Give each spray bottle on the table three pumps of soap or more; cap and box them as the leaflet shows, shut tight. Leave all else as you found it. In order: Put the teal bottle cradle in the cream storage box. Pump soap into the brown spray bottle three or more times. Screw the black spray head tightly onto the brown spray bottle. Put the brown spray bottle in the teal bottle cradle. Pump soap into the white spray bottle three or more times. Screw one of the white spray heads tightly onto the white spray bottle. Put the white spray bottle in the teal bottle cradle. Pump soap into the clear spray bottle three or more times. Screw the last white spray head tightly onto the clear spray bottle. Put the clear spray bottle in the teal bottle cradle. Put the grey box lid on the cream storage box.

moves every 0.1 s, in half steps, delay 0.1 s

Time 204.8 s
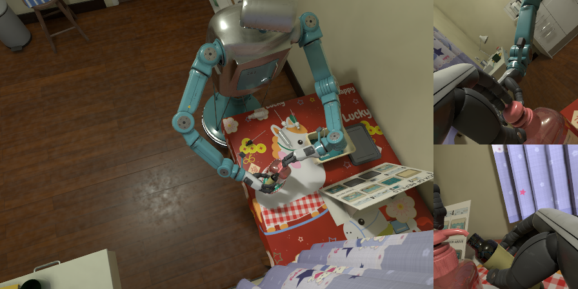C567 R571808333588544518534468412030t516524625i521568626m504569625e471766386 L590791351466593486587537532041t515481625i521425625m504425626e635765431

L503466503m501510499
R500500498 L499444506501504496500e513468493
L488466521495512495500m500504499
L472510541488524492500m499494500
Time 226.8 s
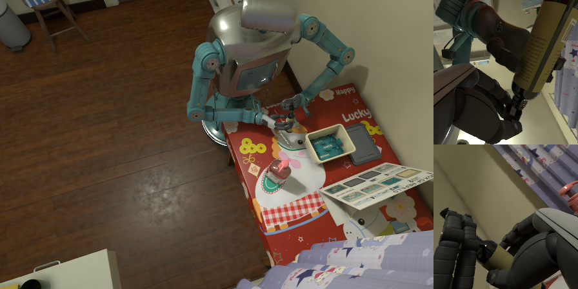C567 R599802409599487511504458409030t515523625i521568626m503568624e482807425 L598785418487421440598482502017t515469624i521436626m505440626e671781494

hold
hold
Lt502486496i500509497
Lt502485495i499510497m500506497
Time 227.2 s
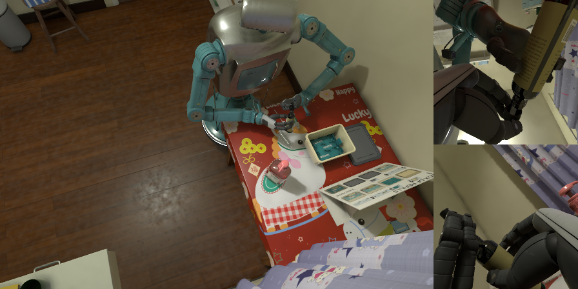C567 R599802409599487511504458409030t515523624i521568626m503568624e482807425 L598785418487421440598482502017t516469624i521435626m505440626e671781494

Lt502483495i499511497
hold
Li500511497
hold
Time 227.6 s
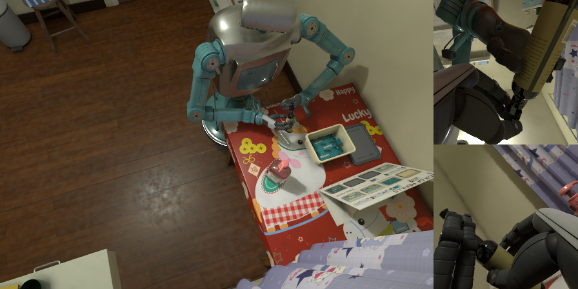C567 R599802409599487511504458409030t515523624i521568626m503568624e482807425 L598785418487421440598482502016t516469624i520436626m504440625e671781494

hold
hold
hold
hold
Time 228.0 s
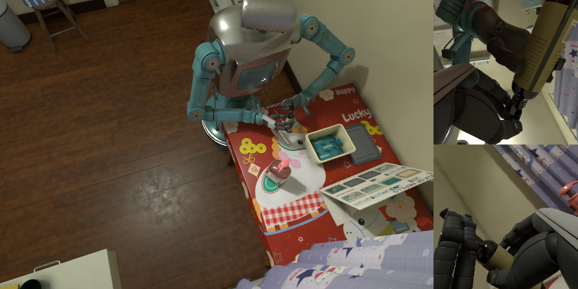C567 R599802409599487511504458409030t515523624i521568626m503568624e482807425 L598785418487421440598482502016t516469624i521436626m504440625e671781494

hold
hold
hold
hold
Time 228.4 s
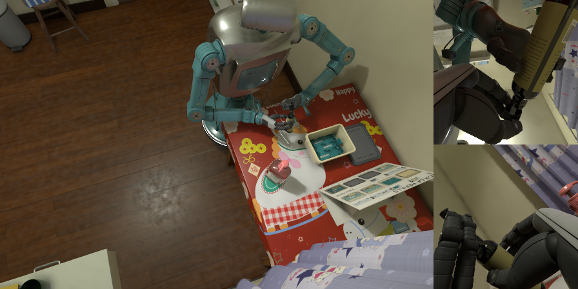C567 R599802409599487511504458409030t515523624i521568626m503568624e482807425 L598785418487421440598482502016t516469624i521436626m504440625e671781494

Rt504521494
hold
hold
hold
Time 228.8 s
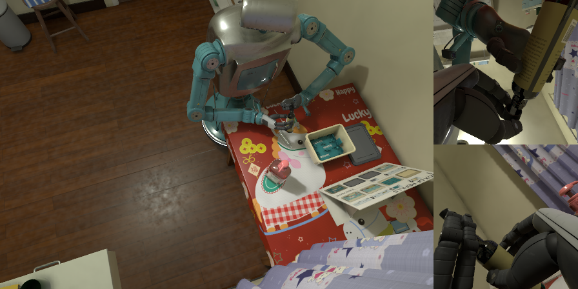C567 R599802409599487511504458409030t515523624i521568626m503568624e482807425 L598785418487421440598482502016t516469624i521436626m504440625e671781494

hold
Rm501495498
hold
hold
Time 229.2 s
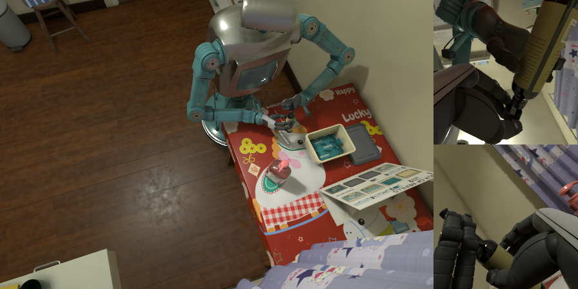C567 R599802409599487511504458409030t515523624i521568626m503568624e482807425 L598785418487421440598482502016t516469624i521436626m504440625e671781494

hold
hold
hold
hold
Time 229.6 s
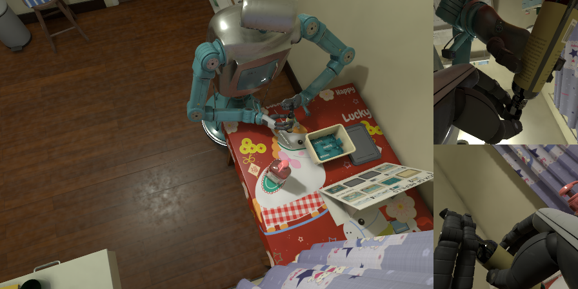C567 R599802409599487511504458409030t515523624i521568626m504568624e482807425 L598785418487421440598482502016t516469624i521436626m504440625e671781494

hold
hold
hold
hold
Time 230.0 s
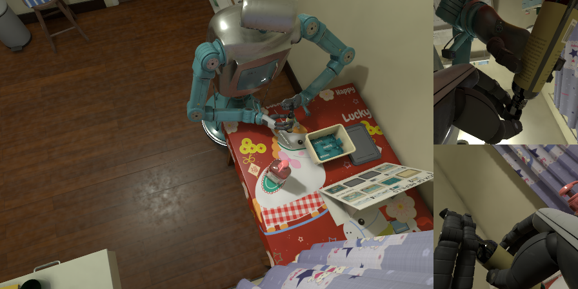C567 R599802409599487511504458409030t515523624i521568626m504568624e482807425 L598785418487421440598482502016t516469624i521436626m504440625e671781494

hold
hold
hold
hold
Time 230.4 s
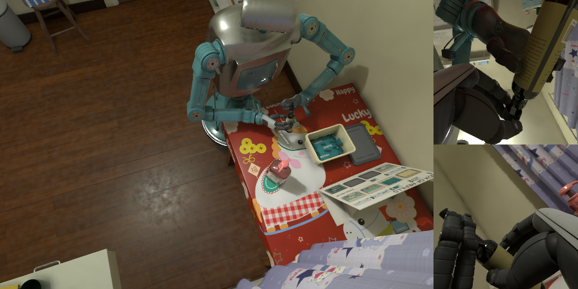C567 R599802409599487511504458409030t515523624i521568626m504568624e482807425 L598785418487421440598482502016t516469624i521436626m504440625e671781494

hold
hold
hold
hold
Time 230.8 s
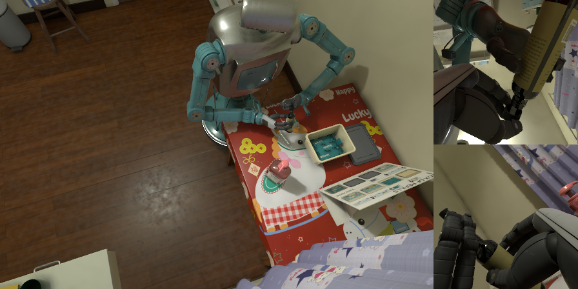C567 R599802409599487511504458409030t515523624i521568626m504568624e482807425 L598785418487421440598482502016t516469624i521436626m504440625e671781494

hold
hold
hold
hold
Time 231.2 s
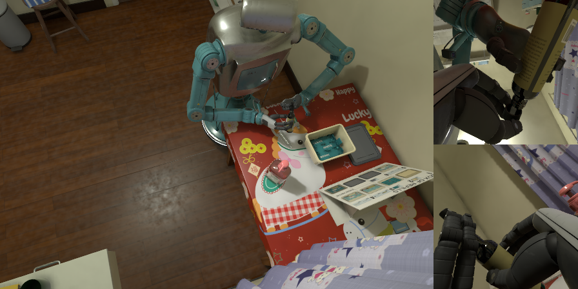C567 R599802409599487511504458409030t515523624i521568626m504568624e482807425 L598785418487421440598482502016t516469624i521436626m504440625e671781494

hold
hold
hold
Lt502484495m500507497
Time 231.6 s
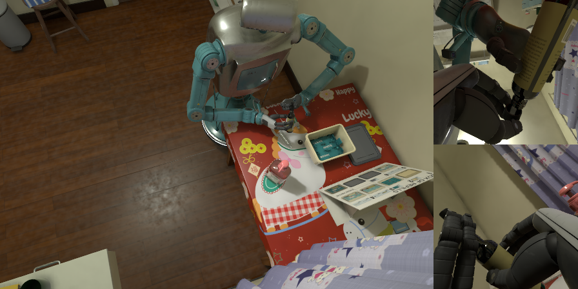C567 R599802409599487511504458409030t515523624i521568626m504568624e482807425 L598785418487421440598482502016t516469624i521436626m504440625e671781494

hold
Rt503521494i500486496m500495499
hold
hold
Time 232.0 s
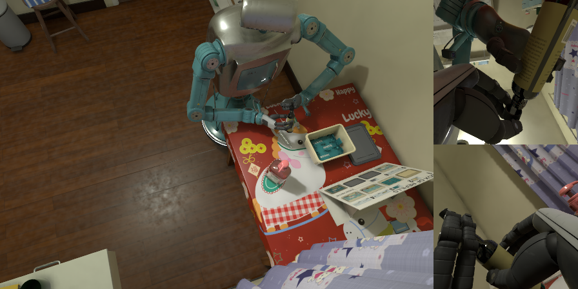C567 R599802409599487511504458409030t515523624i521568626m504569624e482807425 L598785418487421440598482502016t516469624i521436626m504440625e671781494

hold
hold
hold
hold
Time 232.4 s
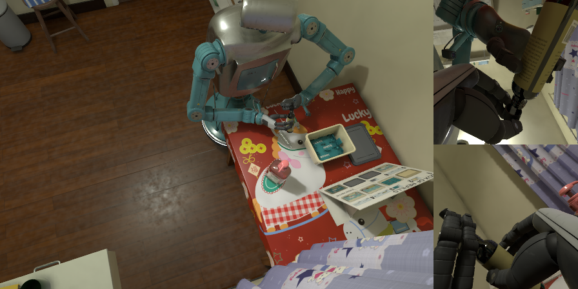C567 R599802409599487511504458409030t515524624i521568626m504569625e482807425 L598785418487421440598482502016t516469624i521436626m504440625e671781494

hold
hold
hold
hold
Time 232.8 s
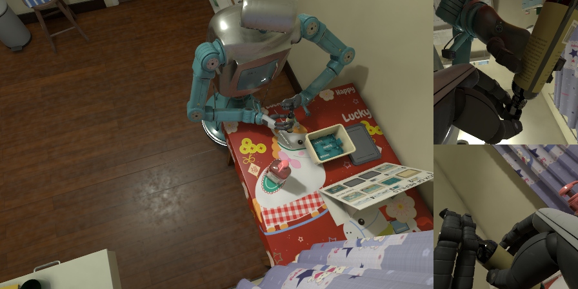C567 R599802409599487511504458409030t515524624i521568626m504569625e482807425 L598785418487421440598482502016t516469624i521436626m504440625e671781494

hold
hold
hold
hold
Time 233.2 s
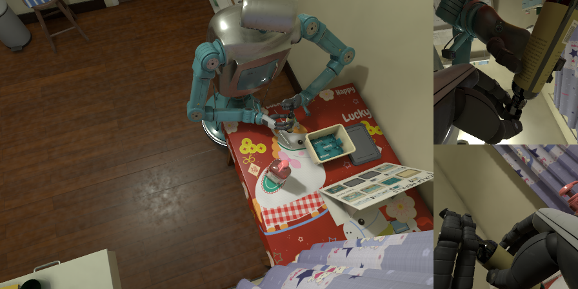C567 R599802409599487511504458409030t515524624i521568626m504569625e482807425 L598785418487421440598482502016t516469624i521436626m504440625e671781494

L505508495494500499500
L507514492489502498500
L505512495492502500500
L500504498496500501500t501489497i500508498m501505498
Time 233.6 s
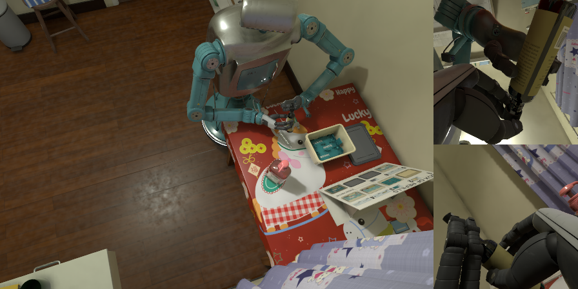C567 R599801409599487511504458409030t516523624i521568626m504569625e482807425 L599787417486419443598481503016t516469624i521436626m504440625e670782493

hold
L500498500
Lt500488497m500505498
hold
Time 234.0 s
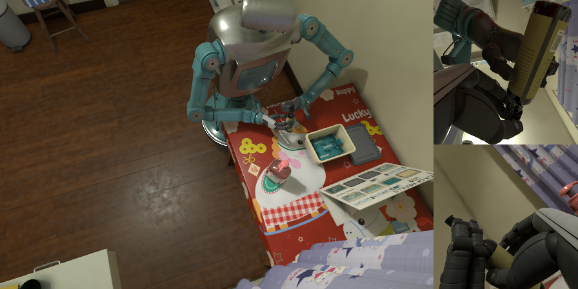C567 R599801409599487511504458409030t516523624i521568626m504569625e482807425 L599787417486418445598482503016t517469624i522436626m505440625e669783492

hold
hold
hold
hold
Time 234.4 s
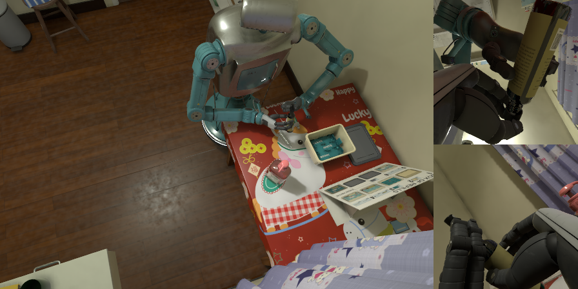C567 R599802409599487511504458409030t516523624i521568626m504569625e482807425 L599787417486418445598482503017t516470624i522436626m504440625e670783492

hold
hold
hold
hold
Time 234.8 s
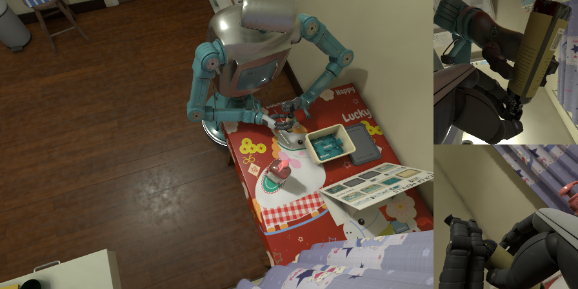C567 R599802409599487511504458409030t516523624i521568626m504569625e482807425 L599787417486418445598482503017t516470624i522436626m504440625e670783492

hold
hold
hold
hold
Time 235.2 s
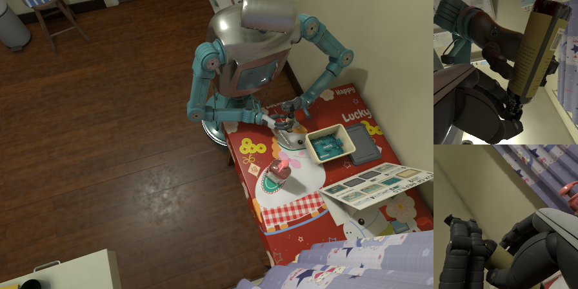C567 R599802409599487511504458409030t516523624i521568626m504569625e482807425 L599787417486418445598482503017t516470624i522436626m504440625e670783492

hold
hold
hold
hold
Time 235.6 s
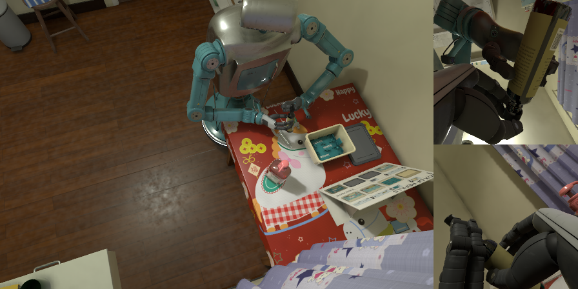C567 R599802409599487511504458409030t516523624i521568626m504569625e482807425 L599787417486418445598482503017t516470624i522436626m504440625e670783492

hold
hold
hold
hold
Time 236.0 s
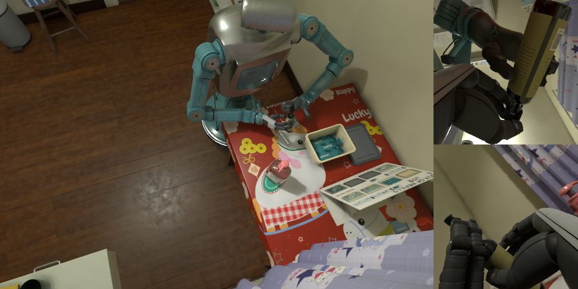C567 R599802409599487511504458409030t516523624i521568626m504569625e482807425 L599787417486418445598482503017t516470624i522436626m504440625e670783492

hold
Rt501521494
hold
hold
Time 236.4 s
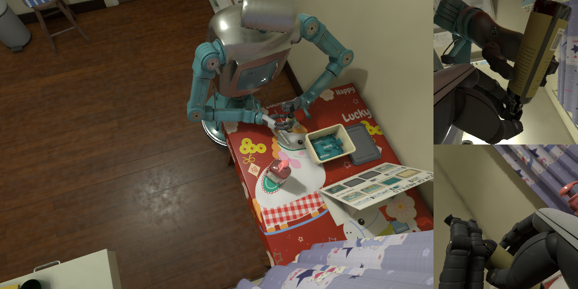C567 R599802409599487511504458409030t516523624i521568626m504569625e482807425 L599787417486418445598482503017t516470624i522436626m504440625e670783492

hold
hold
hold
hold
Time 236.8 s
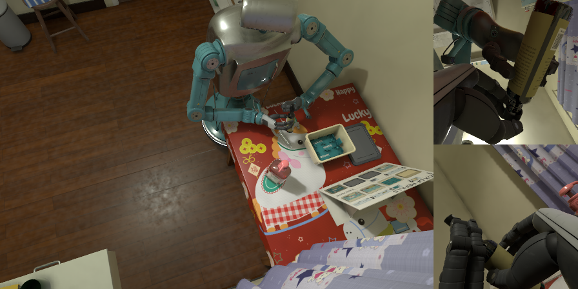C567 R599802409599487511504458409030t515524624i521568626m504569625e482807425 L599787417486418445598482503017t516470624i522436626m504440625e670783492

hold
hold
hold
hold
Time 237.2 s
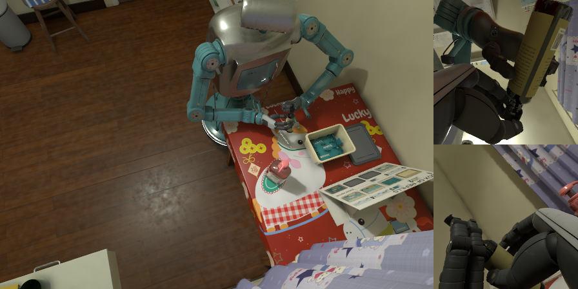C567 R599802409599487511504458409030t515524624i521568626m504569625e482807425 L599787417486418445598482503017t516470624i522436626m504440625e670783492

hold
hold
hold
hold
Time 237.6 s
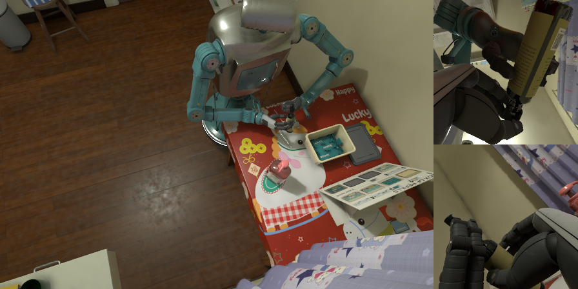C567 R599802409599487511504458409030t515524624i521568626m504569625e482807425 L599787417486418445598482503017t516470624i522436626m504440625e670783492

hold
hold
hold
hold
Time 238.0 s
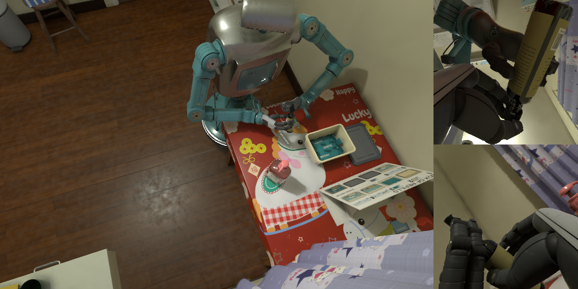C567 R599802409599487511504458409030t515524624i521568626m504569625e482807425 L599787417486418445598482503017t516470624i522436626m504440625e670783492

hold
hold
hold
hold
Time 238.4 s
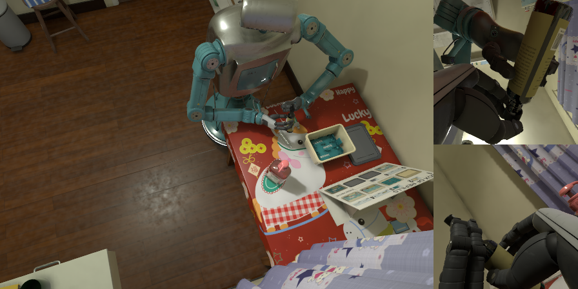C567 R599802409599487511504458409030t515524624i521568626m504569625e482807425 L599787417486418445598482503017t516470624i522436626m504440625e670783492

L500498500502500498500
L502500500
L502504498502500500500
L502506498
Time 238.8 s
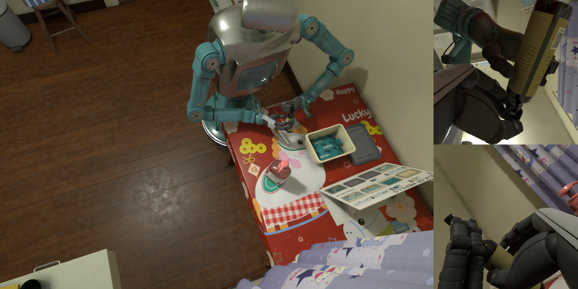C567 R599802409599487511504458409030t515524624i521568626m504569625e482807425 L599787417485418444598480503017t516470624i522436626m504440625e670782492

Rt503521494 L502506498
hold
L500504498
Lt501486496
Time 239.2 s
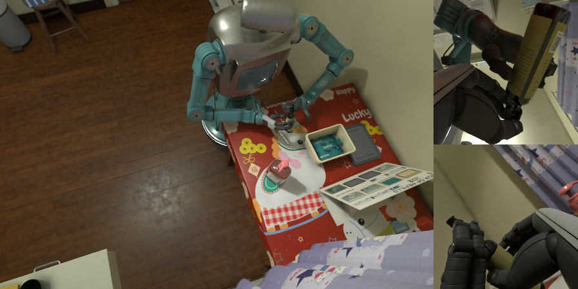C567 R599802409599487511505458409030t515524624i521568626m504569625e482807425 L599788416486419444598481503017t516469624i522436626m504440625e670783492

Lt501484495i499509497m500506497
Lt501483495i499510497m500507497
hold
hold
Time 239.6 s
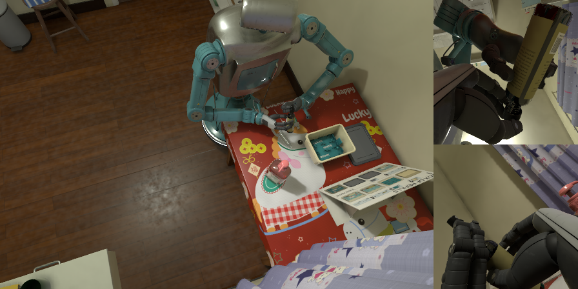C567 R599802409599487511504458409030t515524624i521568626m504569625e482807425 L599788416486419444598481503016t516469624i521436626m504440625e669783492

hold
hold
hold
hold
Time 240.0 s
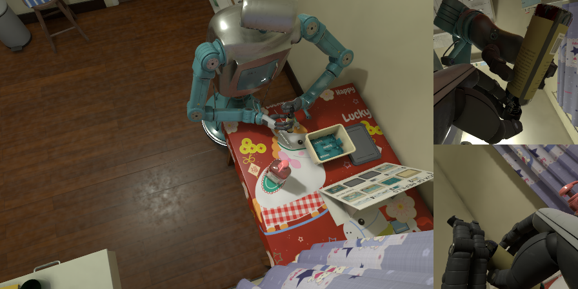C567 R599802409599487511504458409030t515524624i521568626m504569625e482807425 L599788416486419444598481503016t516469624i521436626m504440625e669783492

R500498498497486505500
R501496496494472511500 L500502502
R500496492493466514500
R501498496494470511500t505521494 L500504502
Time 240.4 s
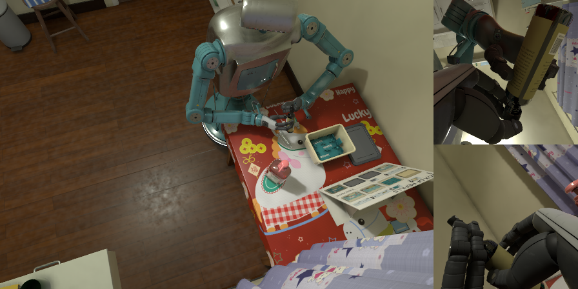C567 R599802409598491520515457411030t515524624i521568626m504569625e480805419 L599788416486419444598481503016t515469624i521436626m504440625e669783492

R500500498498494502500
R498500502505518493500
R497500507508532488500
R499502506508534488500 L500500500
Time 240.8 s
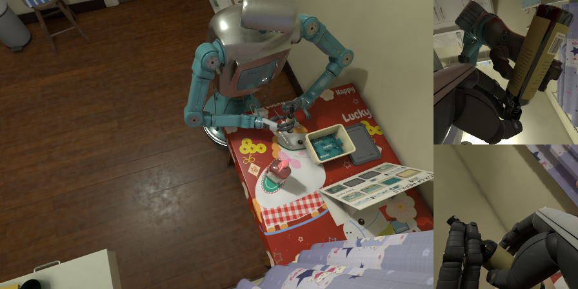C567 R599802409596494526521456413030t515523624i521568626m504569625e479803416 L599788417486419444598481503016t515469624i521436626m504440625e669783492

R499502504504522491500
hold
hold
hold
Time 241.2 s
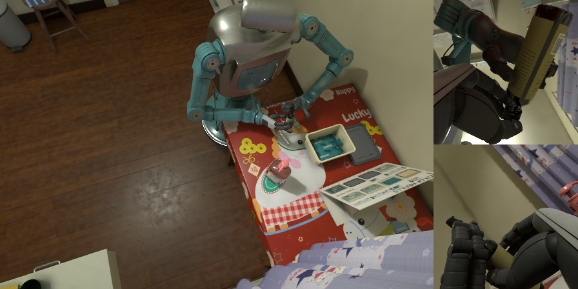C567 R599802409599487510504458409030t516523624i521568626m504569625e482808425 L599788417486419444598481503016t516469624i521436626m504440625e670783492

L502502500
hold
hold
R500498500
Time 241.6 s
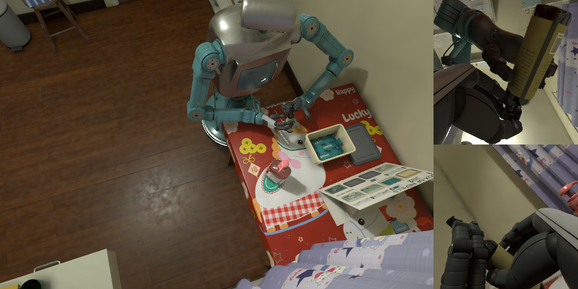C567 R599802409599487511504458409030t516524624i521568626m504569625e482808425 L599788416486419444598481503016t516469624i521436626m504440625e670783492

hold
hold
R500498498497488505500
R501498496496476509500 L498502498
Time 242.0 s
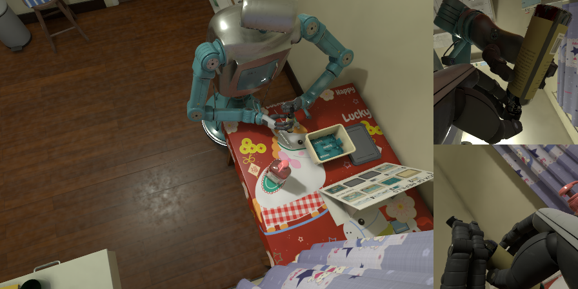C567 R599802409599487511504458409030t516523624i521568626m504569625e482808425 L599788416486419444598481503016t516469624i521436626m504440625e670783492

R501496494494470511500
R501496496494474511500
R500498500499494504500 L500500498
R498500502503516493500
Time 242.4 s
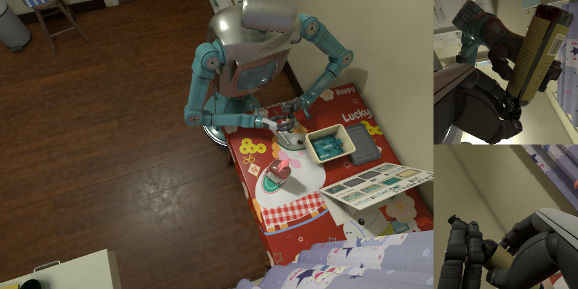C567 R599802409596495529524456413030t516524624i521568626m504569625e479802415 L599788416486419444598481503016t515469624i521436626m504440625e669783492

R497502505506528489500
R499502506506528489500
R499500504505520493500
Lt501486496i500509498
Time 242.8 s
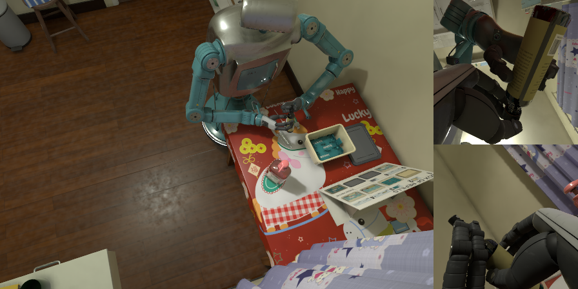C567 R599801409598488514508458410030t517524624i521568626m504568625e481807424 L599788416486419443598481503016t515469624i521436626m504440625e669783492

Lt501488496i500507498m501506497
hold
Rt501521494i499485496
hold
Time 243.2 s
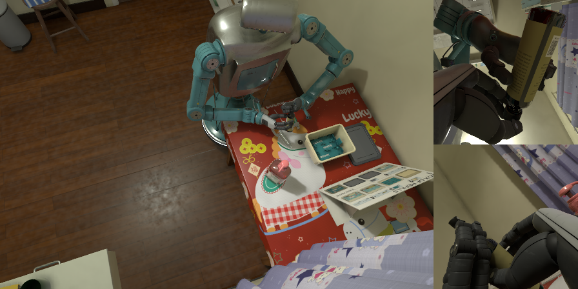C567 R599801409599487510504458409030t518524624i521568626m504568625e482808426 L599788416486419443598481503016t516469624i521436626m504441625e669783492

Re502498491
R500500502 L498500500
hold
hold
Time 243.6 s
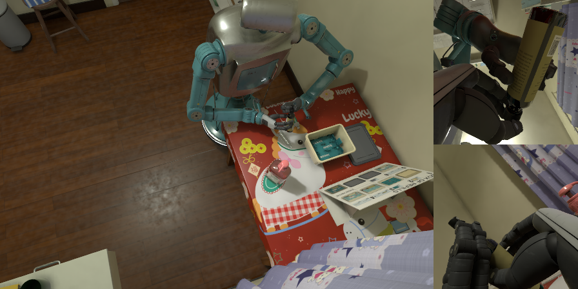C567 R599801409599487510504458409030t517524624i521568626m504568625e482808425 L599788416486419444598481503016t516470624i521436626m504441625e669783492

R500500502
hold
hold
Rt500521494
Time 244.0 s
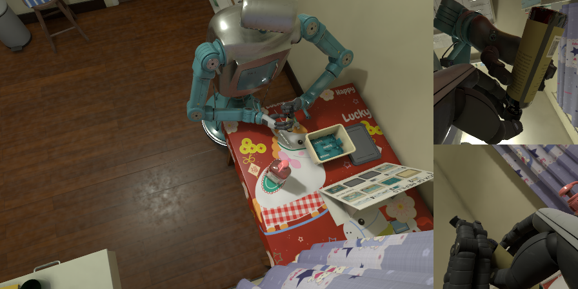C567 R599801409599487510504458409030t517524624i521568626m504568625e482808425 L599788416486419444598481503016t516470624i521436626m504441625e669783492

hold
hold
hold
hold
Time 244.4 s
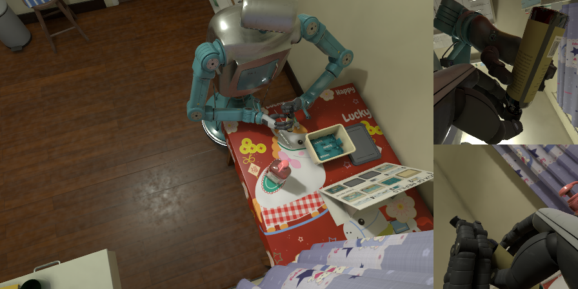C567 R599801409599487510504458409030t516524624i521568626m504569625e482808425 L599788416486419444598481503016t516470624i521436626m504441625e669783492

hold
hold
hold
hold
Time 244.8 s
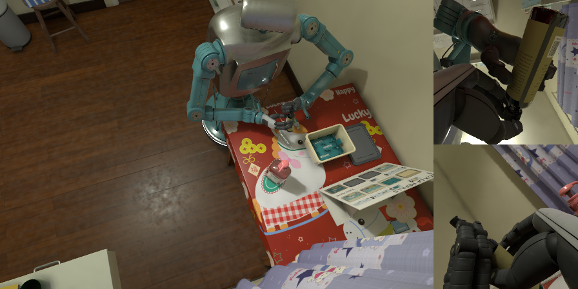C567 R599801409599487510504459409030t516524624i521568626m504569625e482808425 L599788416486419444598481503016t516470624i521436626m504441625e669783492

hold
hold
hold
hold
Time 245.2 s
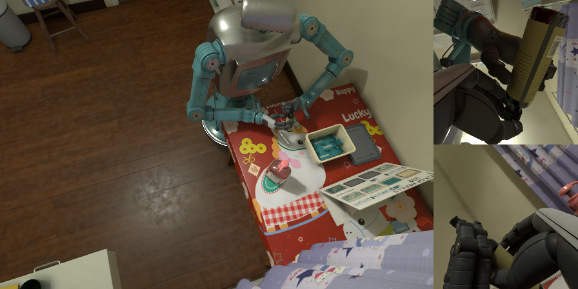C567 R599801409599487510504459409030t516524624i521568626m504569625e482808425 L599788416486419444598481503016t516470624i521436626m504441625e669783492

hold
hold
hold
hold
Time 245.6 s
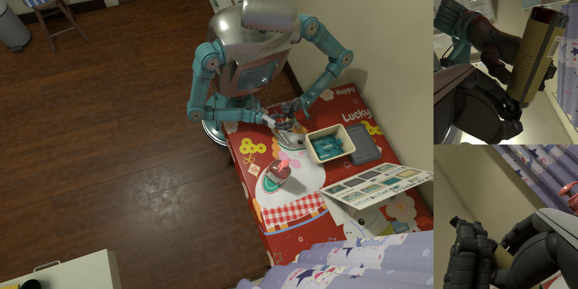C567 R599801409599487510504459409030t516524624i521568626m504569625e482808425 L599788416486419444598481503016t516470624i521436626m504441625e669783492

hold
hold
hold
Rt499521495
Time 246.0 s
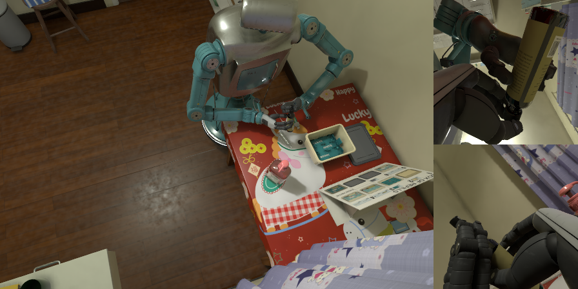C567 R599801409599487510504459409030t516524624i521568626m504569625e482808425 L599788416486419444598481503016t516470624i521436626m504441625e669783492

hold
hold
hold
hold
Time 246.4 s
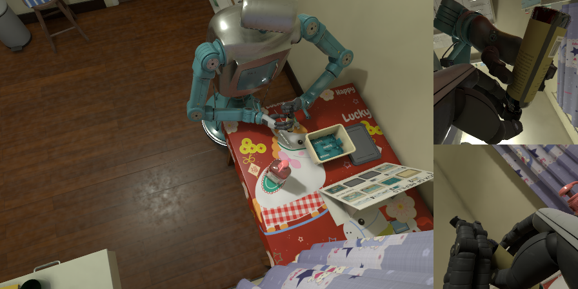C567 R599801409599487510504459409030t515524625i521568626m504569625e482808425 L599788416486419444598481503016t516470624i521436626m504441625e669783492

hold
hold
hold
hold
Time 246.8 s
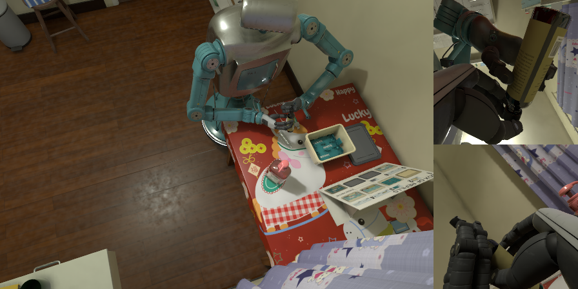C567 R599801409599487510504459409030t515524625i521568626m504569625e482808425 L599788416486419444598481503016t516470624i521436626m504441625e669783492

hold
hold
hold
hold
